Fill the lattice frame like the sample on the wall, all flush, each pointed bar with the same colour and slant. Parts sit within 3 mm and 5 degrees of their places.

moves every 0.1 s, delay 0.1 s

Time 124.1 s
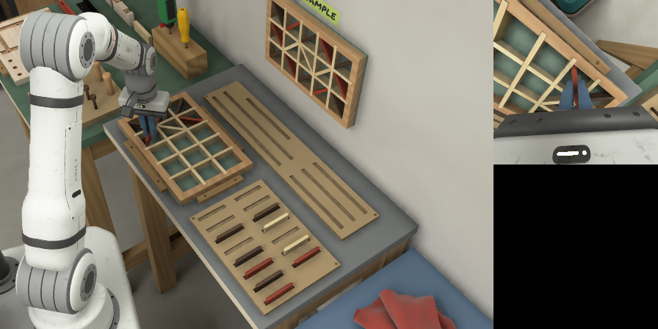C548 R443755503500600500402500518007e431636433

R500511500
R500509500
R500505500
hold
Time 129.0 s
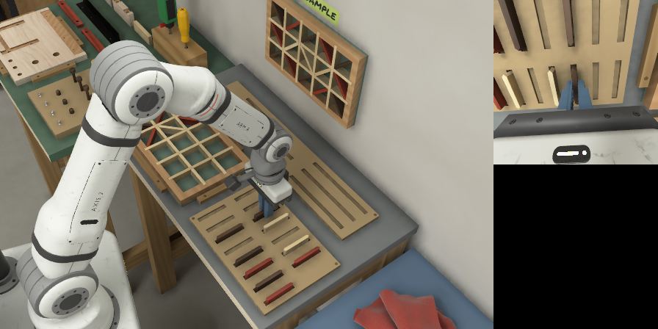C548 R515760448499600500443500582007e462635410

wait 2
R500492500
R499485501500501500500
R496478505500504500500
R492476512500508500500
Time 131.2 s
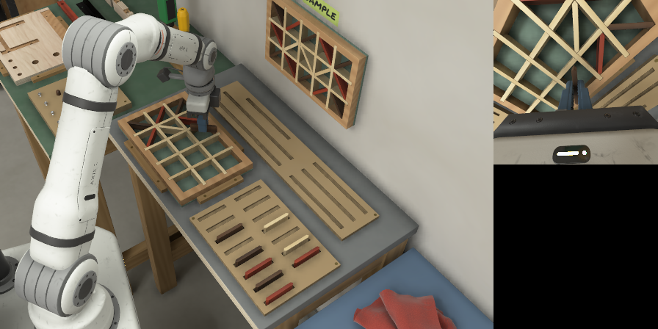C548 R475753508500600500517501599007e445642438

hold
hold
R500503500
R500508500499500501500
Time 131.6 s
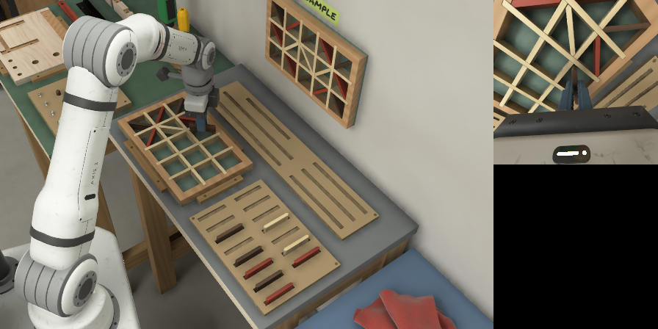C548 R475753508500600500518500598007e445642438

R500511500
R500512500
R500511499
R500509499
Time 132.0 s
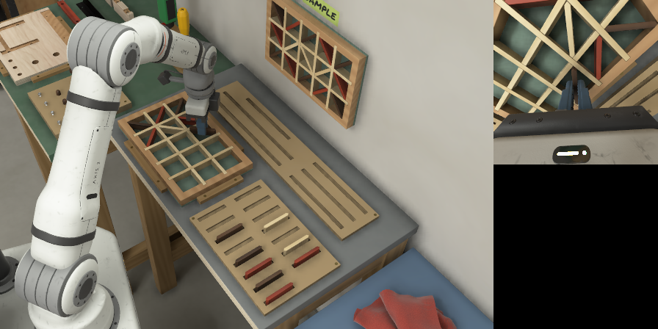C548 R475757508499600499518501598007e446644440

R500505500
hold
hold
R500500500500500500513
hold
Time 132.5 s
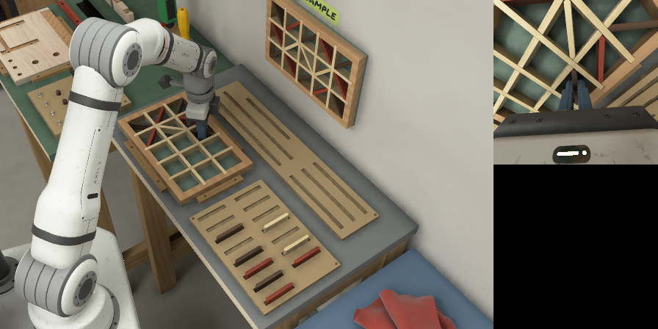C548 R475760508499600499518501598007e447644441

hold
hold
hold
hold
R499496500
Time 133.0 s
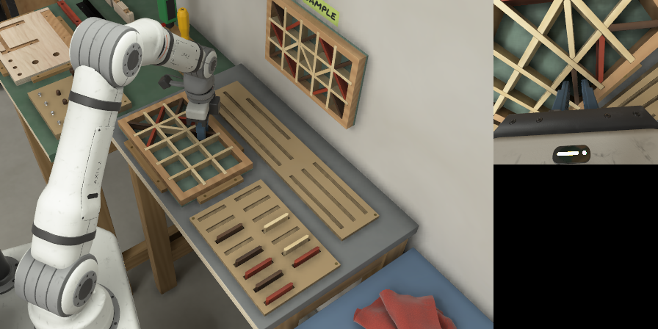C548 R475760508499600499518501598020e447644441

R500488500
R502481497500498500500
R505479492501495500500
R510483483500491500500
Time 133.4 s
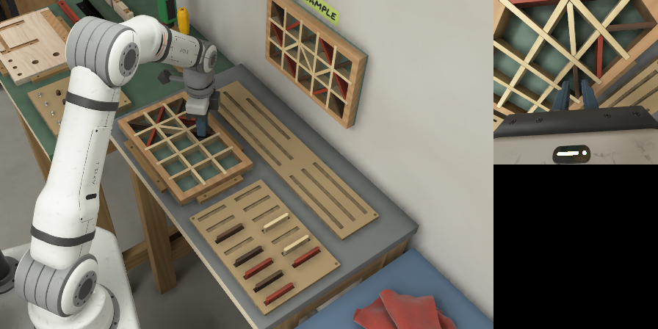C548 R475754507499600499516501599020e446643439

R517489474500489500500
R523495465500487500500
R527498458500487500500
R530499454500487500500
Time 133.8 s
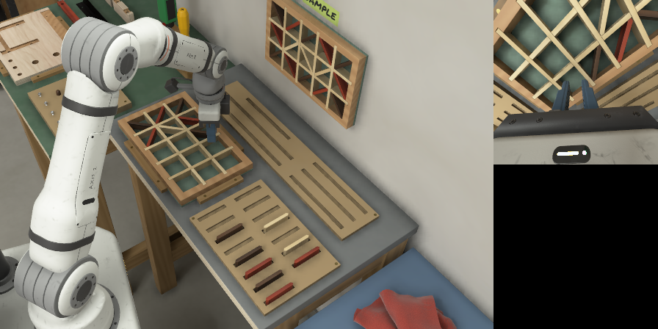C548 R483750496499600500499500600020e447638431

R531500453500487500500
R530500453500487500500
R530499453499487499500
R530500453499487499500
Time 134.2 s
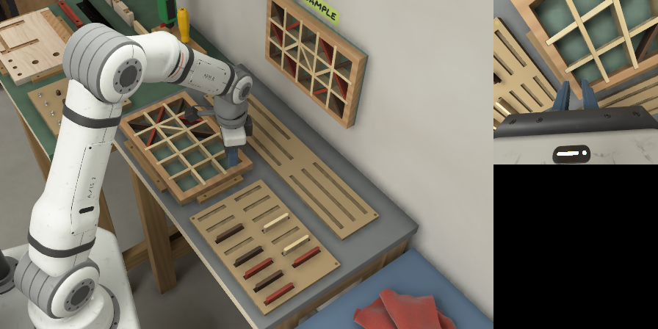C548 R496750476499600500480499598020e451634421

R530500453499487500500
R530501453500488500500
R530502453500488500500
R529503456500487499500
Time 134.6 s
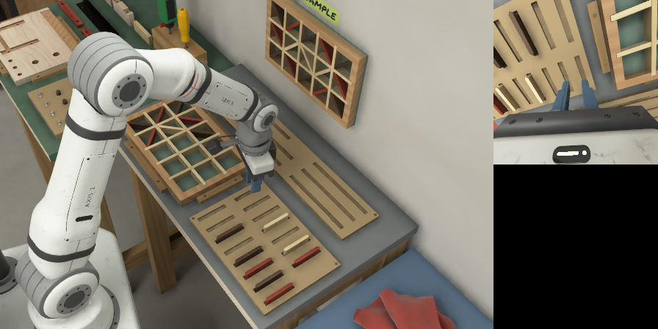C548 R509751457499600500463499593020e455632412

R526506461499487499500
R520508469499488500500
R513509479499489500500
R508507488500492500500
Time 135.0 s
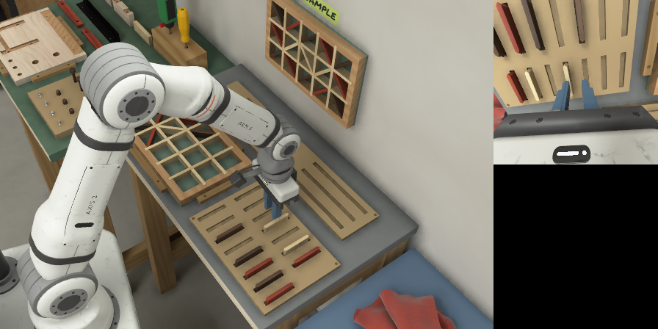C548 R519754441499600500445499584020e461633406

hold
hold
hold
hold
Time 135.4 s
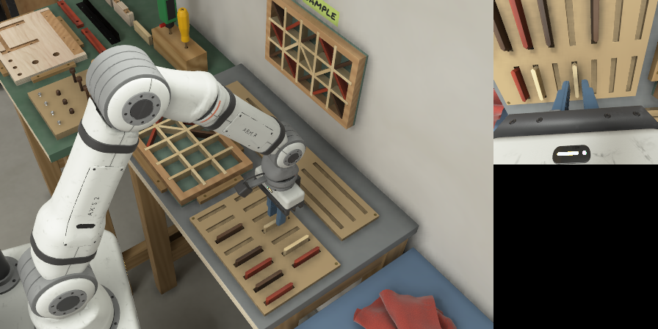C548 R520755440499600500443499582020e462633405

R500500500
R500504500
R500512500
R500515500
R500511500500500499500
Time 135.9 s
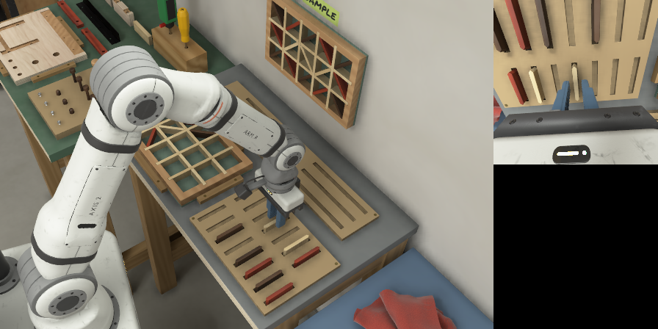C548 R520759440499600500443499582020e464634407

R499505500
hold
hold
R500500500500500500480
hold
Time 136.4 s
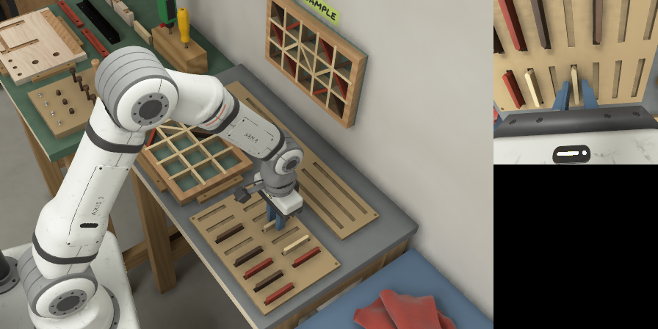C548 R520760440500600500443500582020e465635407

hold
hold
hold
hold
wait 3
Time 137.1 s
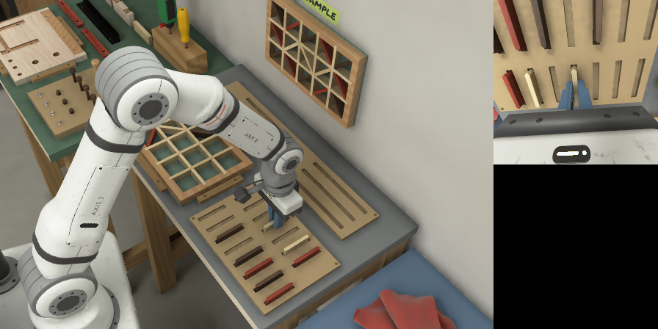C548 R520760440500600500443500582007e465635407

hold
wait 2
R500492500
R499484501
R496477505500496500500
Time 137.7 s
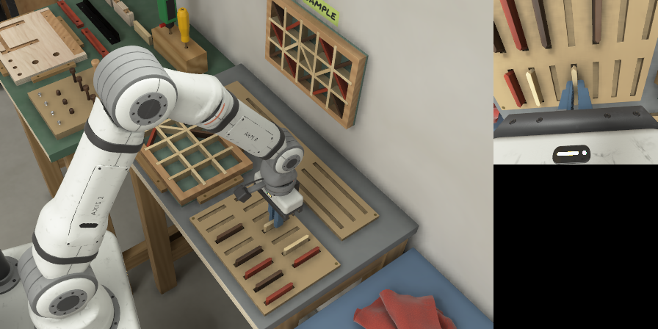C548 R520757440500600500443500582007e463633406

R491476510500493500500
R483481519500490500500
R475489526500488500500
R468496534500487501500
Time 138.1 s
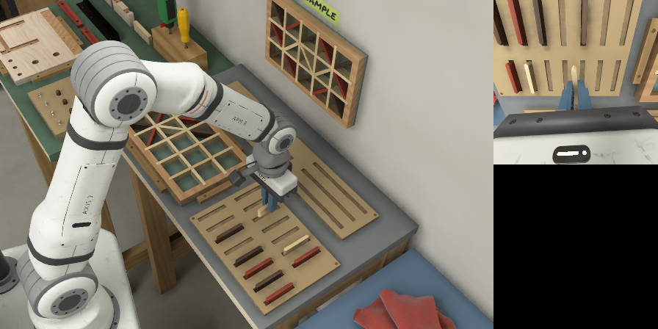C548 R513749447500600500432500574007e456630406

R464498539500487501500
R461499541500487500500
R461500541500487500500
R461500541500487501500
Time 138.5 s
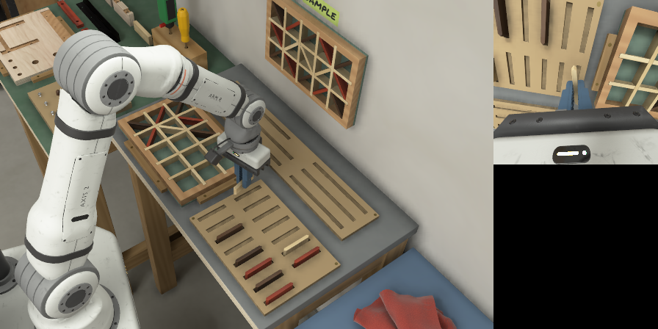C548 R497749464500600499420501560007e450630412

R462501541501487501500
R462500541501487500500
R462500542501487500500
R462501542500487501500
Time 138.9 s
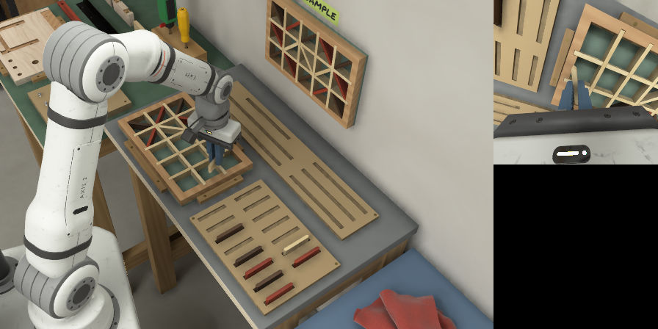C548 R481749481500600499410500543007e444631419

R462503541500487501500
R466505536501487501500
R471507531501488500500
R479509523501489500500
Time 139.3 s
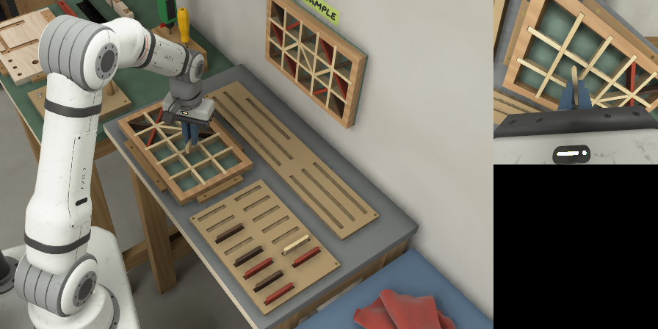C548 R467751496500600499403500526007e440635428

R486509515500491500500
R494505507500495501500
R498502502500498501500
hold
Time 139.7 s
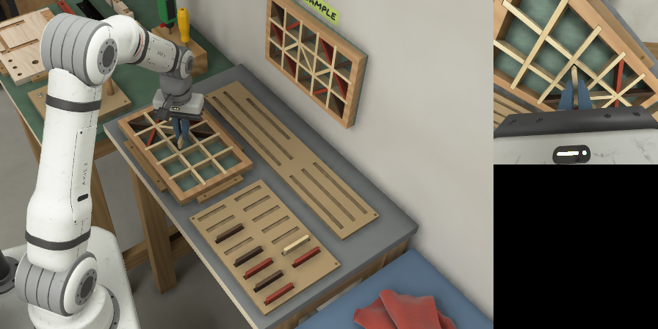C548 R463753500499600499402499518007e439636432

R500500499
hold
hold
R500503499
R500508499500500499500
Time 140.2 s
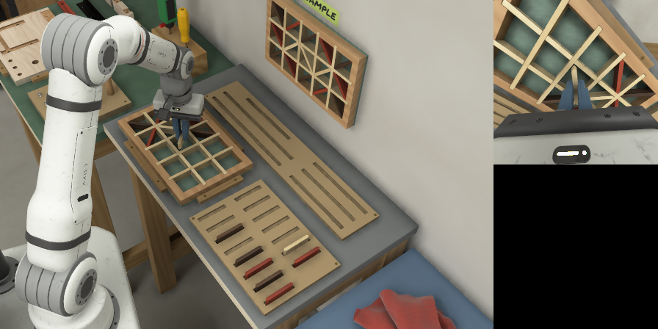C548 R463754500499600499402499518007e440637432

R500511499
R500512500
R500511500
R500509500
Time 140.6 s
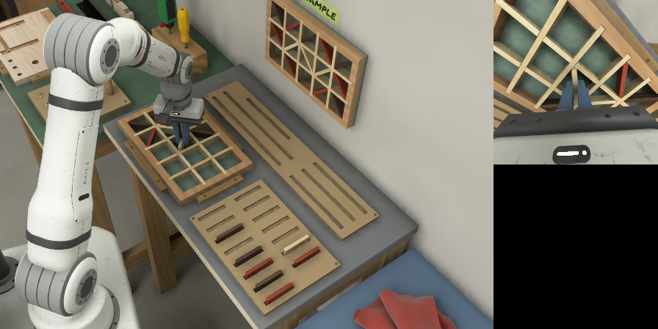C548 R463758499500600499402500518007e440638434

R500505500501500500500
hold
hold
R500501500500500500513
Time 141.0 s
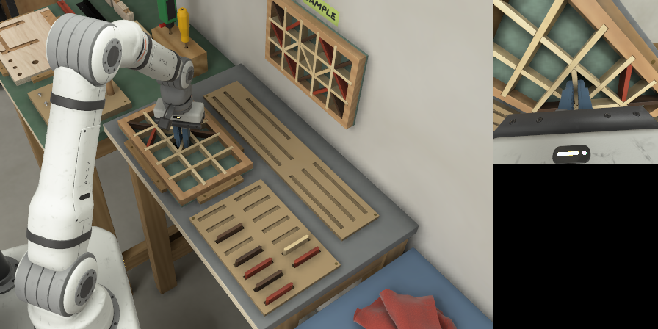C548 R463760499500600500402500518007e440638435

hold
hold
hold
R499498500
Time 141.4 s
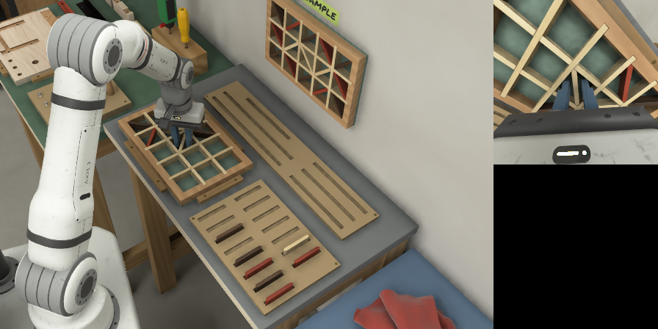C548 R463760499500600500402500518020e441639435

R500491500
R500484499500501500500
R503480494500504500500
R506481487500508500500
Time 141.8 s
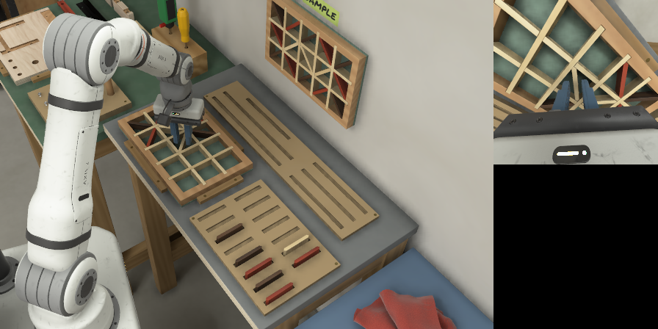C548 R463755499500600500402500520020e440636432

R511486476500512500500
R516492465500514500500
R520497455500514500500
R523499449499514500500
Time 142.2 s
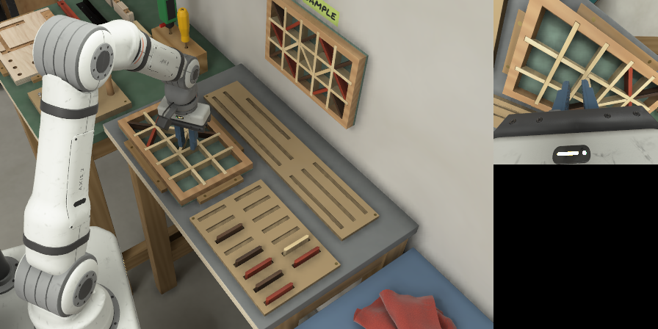C548 R470751485500600500407500537020e440631421

R524500447499515500500
R525499447500515500500
R525499446500515500500
R525500446499515500500
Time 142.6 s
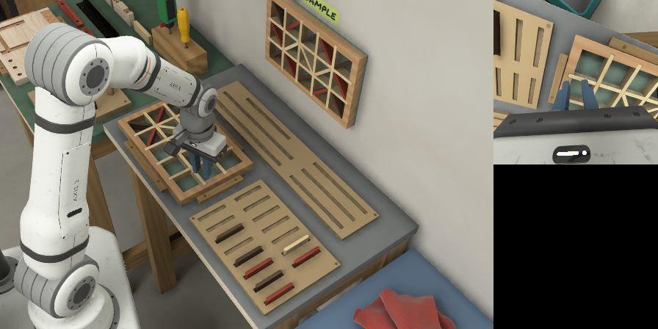C548 R480751463499600501417499556020e442627409

R524502446499514500500
R524503447499514500500
R522504452499515500500
R519506460499515500500
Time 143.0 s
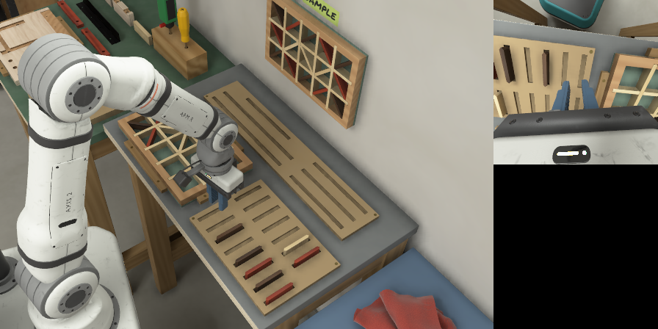C548 R490752442499600500431499573020e443625400

R514509471499513499500
R509509481499510499500
R504505490500506500500
R502502497500502500500
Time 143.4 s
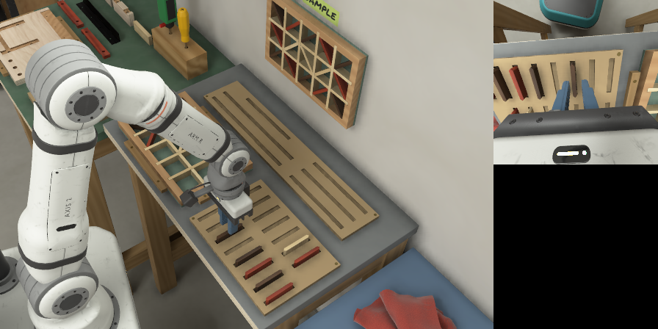C548 R495755433499600500443499582020e446626398

hold
hold
hold
hold
R500507500
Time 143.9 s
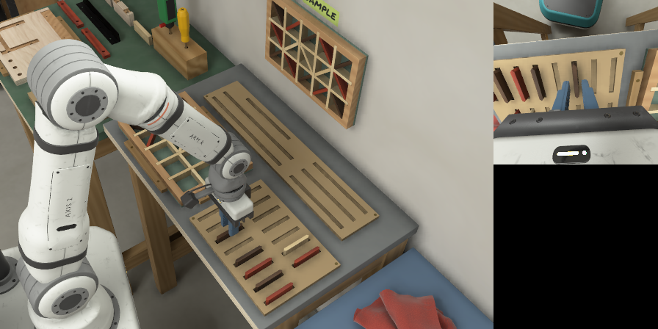C548 R495755433499600500443500582020e446626399

R499514500
R499513500
R500507500
R500503500
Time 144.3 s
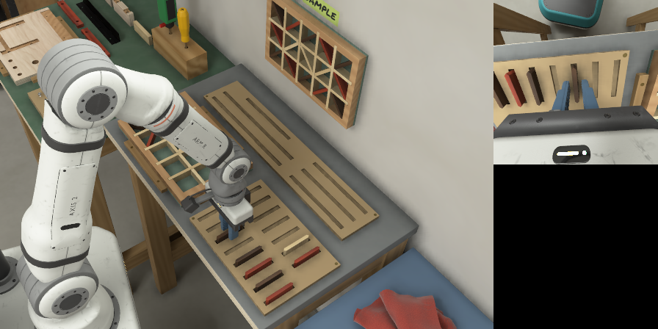C548 R495759433499600500443500582020e449627401

hold
hold
R500499500500500500480
hold
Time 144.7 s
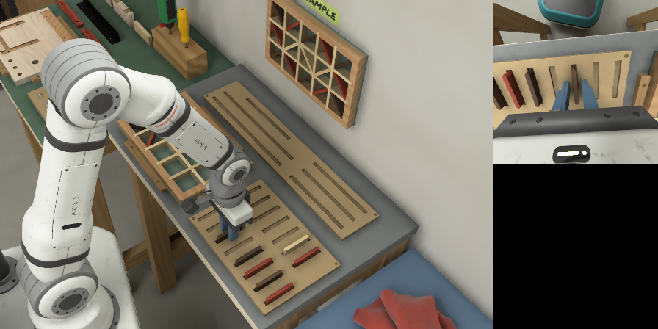C548 R495760433499600500443500582020e449627401

R500500500
hold
hold
hold
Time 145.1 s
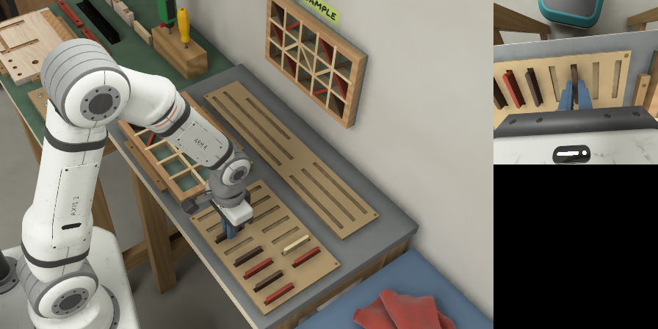C548 R495760433499600500443500582007e449627401

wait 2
R500493500
R499485501500501500500
R496478505500504500500
R492476511500508500500
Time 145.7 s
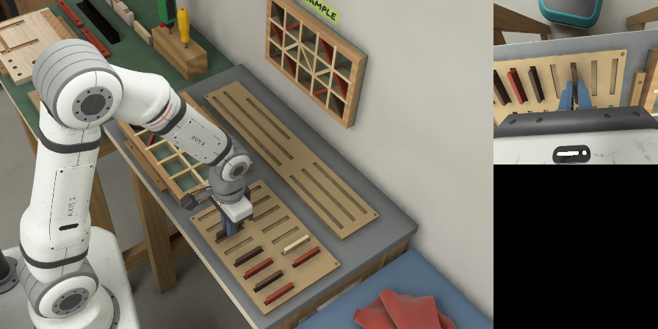C548 R494756433499600500444500583007e447626400

R485481521500512500500
R478489530500514500500
R472496539500514500500
R469499545500514500500
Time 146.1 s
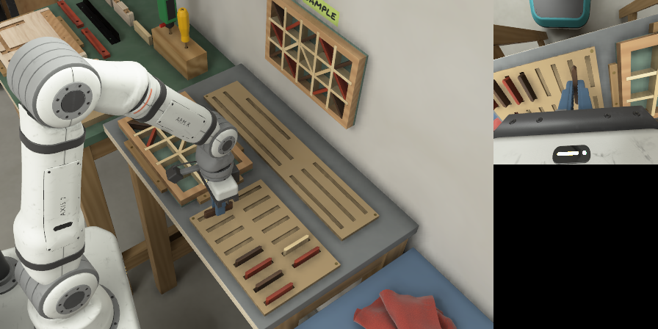C548 R487749443500600499459500591007e440624398

R466500547501515500500
R466501547501515501500
R466500547501514501500
R466501548501514501500
